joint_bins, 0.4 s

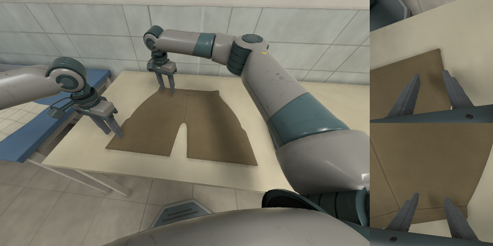R joints 96 12 -92 71 87 -92 99, 730 -47 890, 12 -11 -99, 64 77 0, 55. L joints 93 48 -86 125 95 -94 49, 489 216 877, 0 0 -100, 48 88 0, 50. Torso joints 582. Base. Head -12 50. Camera 131 -15 1303, 63 -14 -77, -21 -98 0

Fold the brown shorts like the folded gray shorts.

124 102 123 81 124 139 86 104 128 128 128 128 128 128 128 100 127 128 128 128 128 128
